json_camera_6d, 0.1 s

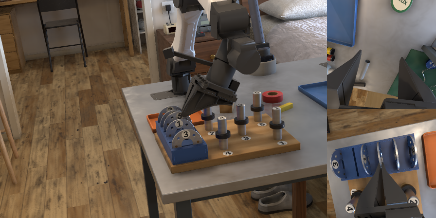R 49 6 1164, -39 89 23, -20 -32 92, 2. L 629 -162 1348, 3 94 35, 97 -11 21, 75. Camera 509, -10 -93 -35
{"right": {"position": [0.049, 0.006, 1.164], "rotation": [-0.900, -0.311, -0.307, -0.204, -0.321, 0.925], "gripper": 0.002}, "left": {"position": [0.629, -0.162, 1.348], "rotation": [-0.237, -0.329, 0.914, 0.971, -0.111, 0.212], "gripper": 0.075}}

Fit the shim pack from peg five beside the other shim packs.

{"right": {"position": [0.049, 0.012, 1.166], "rotation": [-0.900, -0.311, -0.307, -0.204, -0.321, 0.925], "gripper": 0.000}, "left": {"position": [0.629, -0.162, 1.348], "rotation": [-0.237, -0.329, 0.914, 0.971, -0.111, 0.212], "gripper": 0.075}}
